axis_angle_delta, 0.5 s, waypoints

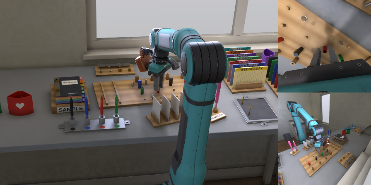R 498 157 42, 0 0 -100, -92 39 0, 26. Camera -1189 -23 1047, 84 13 -52, 17 -98 3

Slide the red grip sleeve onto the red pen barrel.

position: 0.0 0.0 -0.3; gripper: 0.0
